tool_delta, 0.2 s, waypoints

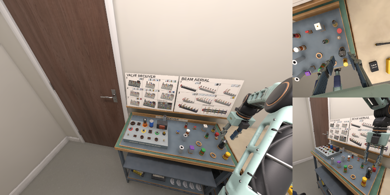R 537 566 403, -1 100 0, 98 1 -18, 52. Base. Camera 713, 0 55 84, 100 0 0

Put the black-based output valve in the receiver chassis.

R500504508499500500501 B500500500
